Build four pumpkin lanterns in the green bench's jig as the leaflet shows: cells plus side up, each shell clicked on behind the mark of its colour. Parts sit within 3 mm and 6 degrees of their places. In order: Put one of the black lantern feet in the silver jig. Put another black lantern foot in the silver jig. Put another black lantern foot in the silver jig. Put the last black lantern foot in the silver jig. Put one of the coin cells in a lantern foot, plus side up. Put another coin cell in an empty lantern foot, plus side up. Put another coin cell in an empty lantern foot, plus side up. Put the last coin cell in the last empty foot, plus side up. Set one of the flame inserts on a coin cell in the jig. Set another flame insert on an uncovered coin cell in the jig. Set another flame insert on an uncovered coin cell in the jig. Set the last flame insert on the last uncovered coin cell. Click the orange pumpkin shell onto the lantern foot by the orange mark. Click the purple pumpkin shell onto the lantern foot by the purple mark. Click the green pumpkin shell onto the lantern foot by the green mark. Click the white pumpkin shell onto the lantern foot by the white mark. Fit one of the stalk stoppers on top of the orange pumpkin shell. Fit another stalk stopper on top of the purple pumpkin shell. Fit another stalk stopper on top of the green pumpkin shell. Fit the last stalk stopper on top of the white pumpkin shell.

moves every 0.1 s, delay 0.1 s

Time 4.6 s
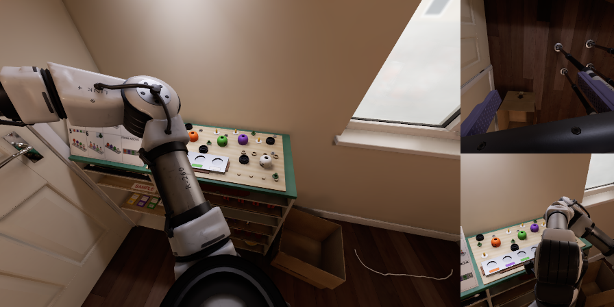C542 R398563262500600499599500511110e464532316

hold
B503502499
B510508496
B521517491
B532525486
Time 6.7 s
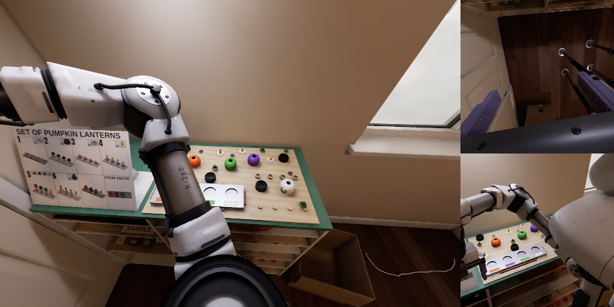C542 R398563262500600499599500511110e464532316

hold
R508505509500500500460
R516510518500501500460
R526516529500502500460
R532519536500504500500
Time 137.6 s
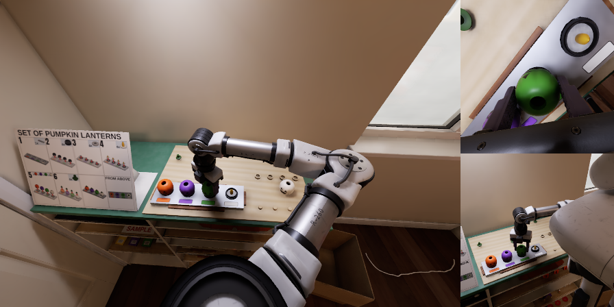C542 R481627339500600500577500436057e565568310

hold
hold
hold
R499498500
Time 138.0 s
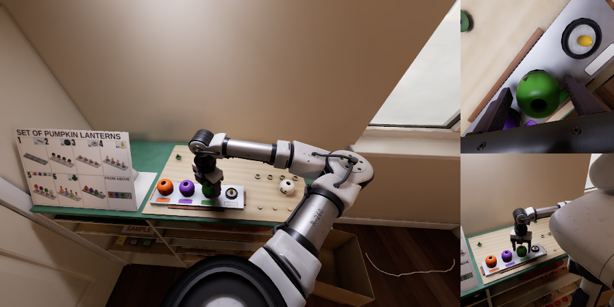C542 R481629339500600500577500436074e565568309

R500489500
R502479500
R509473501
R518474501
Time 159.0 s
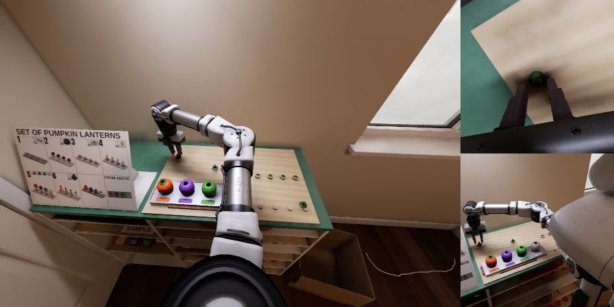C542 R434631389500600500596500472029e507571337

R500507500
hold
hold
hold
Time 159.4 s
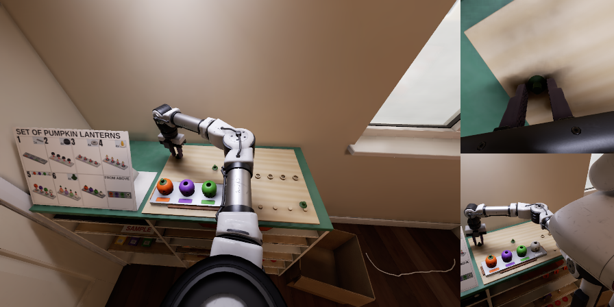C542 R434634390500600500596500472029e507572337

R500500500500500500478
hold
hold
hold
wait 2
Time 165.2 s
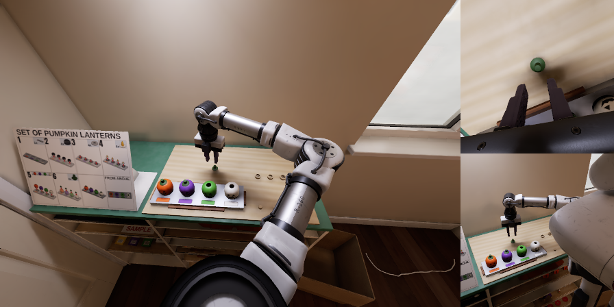C542 R481622370499600499596501472029e554567319

R503516504
R500508501
hold
hold
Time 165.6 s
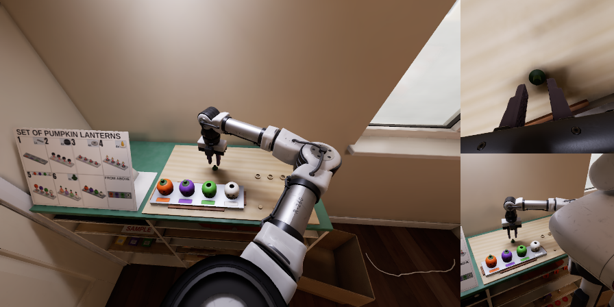C542 R482627372499600500596501472029e555570319

hold
R500505500
R500510500
R500513499
R500513499
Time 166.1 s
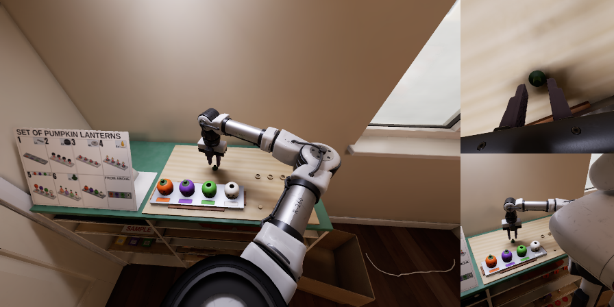C542 R482629372499600500596501472029e555571319

R500511500
R500507500
R500503500
hold
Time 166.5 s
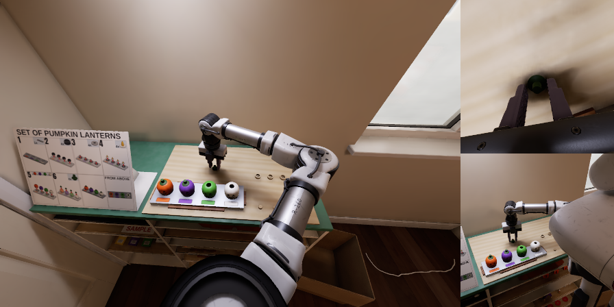C542 R482634372500600500596500472029e555573319

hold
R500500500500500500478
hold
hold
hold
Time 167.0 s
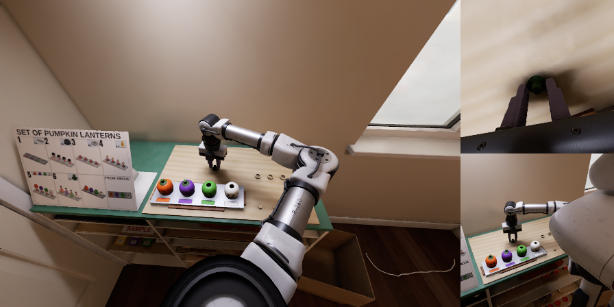C542 R482634372499600500596501472019e555573319

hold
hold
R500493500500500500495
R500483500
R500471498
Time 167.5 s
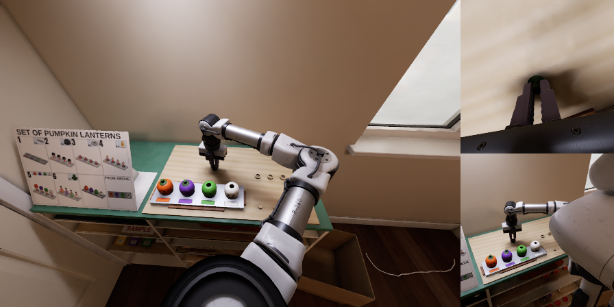C542 R482633372499600500596500472011e555573319

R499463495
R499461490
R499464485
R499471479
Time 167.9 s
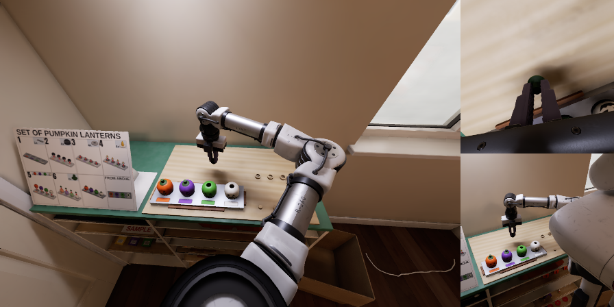C542 R482619370499600500596501472012e555566318

R498478474499500499495
R497486467499500500495
R497492461500500500495
R497498456500500500500e514500487
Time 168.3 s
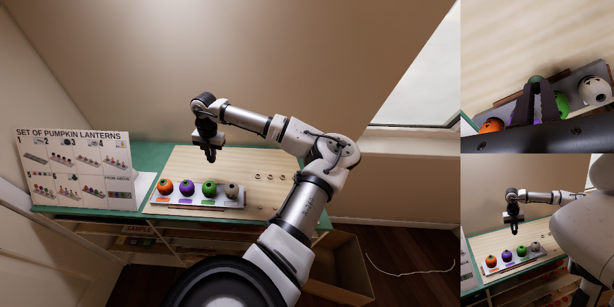C542 R481609359500600500596500472011e558560315

R497502453
R497507459
R498511472
R498510485
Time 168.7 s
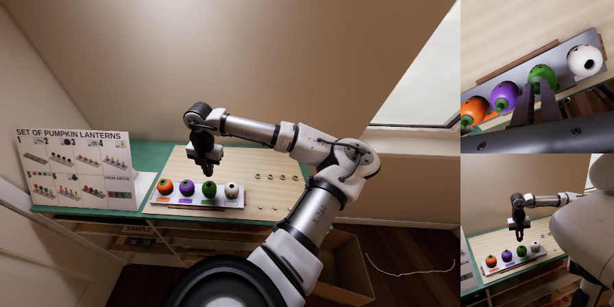C542 R480610341500600501596500472011e564560310

R499506494
hold
hold
hold
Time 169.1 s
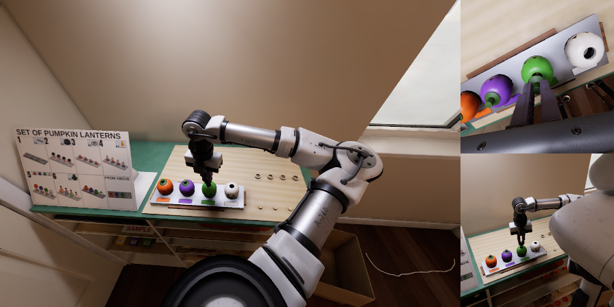C542 R480612337500600500596500472011e565561309

R500502500
R501505500
R501507500
R501509500
R500509499
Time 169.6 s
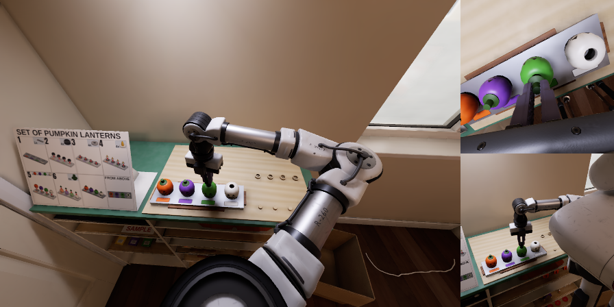C542 R480614337500600500596500472011e565562309

R500509499
R500507500
R500506500
hold
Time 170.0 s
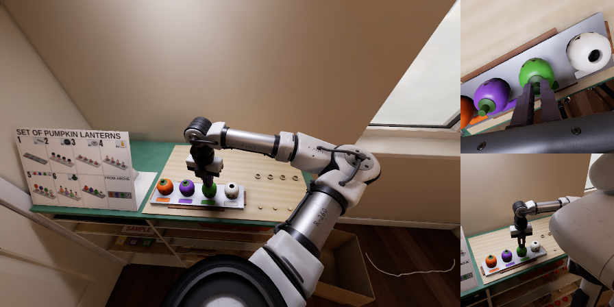C542 R480618337500600500596500472011e565564309

R500501500
hold
hold
R500501500500500500510
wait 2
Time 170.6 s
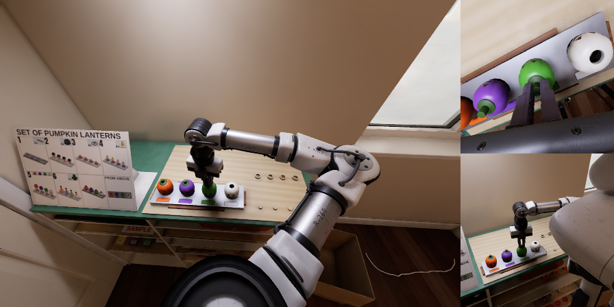C542 R480618337500600500596500472011e565564309

hold
hold
hold
R502494500
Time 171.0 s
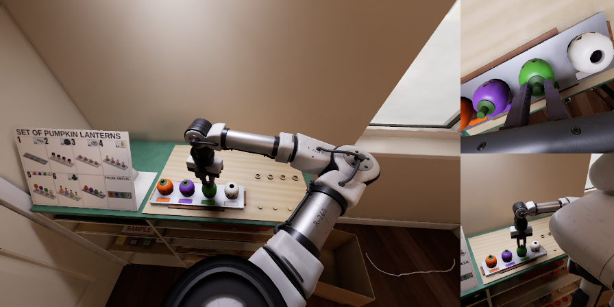C542 R480618337500600500596500472021e565564309

R504484500
R513480498500500500508
R527484496
R542492494499500500500
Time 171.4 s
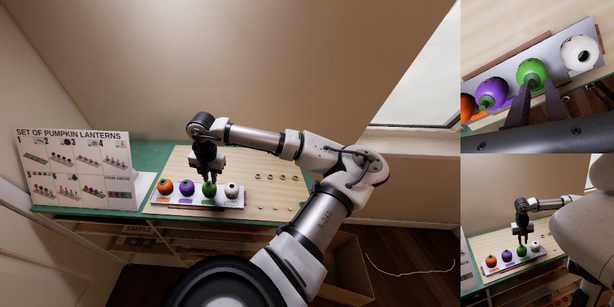C542 R486612336500600501596500472023e569562304

R551497493
R556499492
R557500492
R557500492
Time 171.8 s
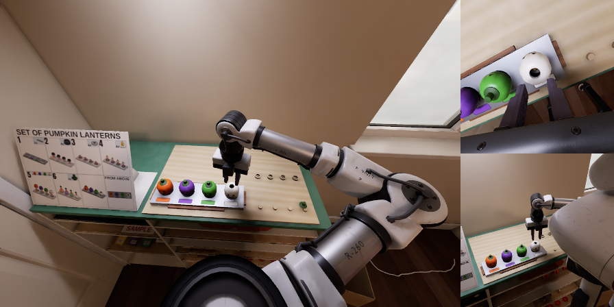C542 R508611334499600500596501472029e582565285

R557500492e518495445
R558500493e513492447
R558500492e510500451
R557500492e508508455
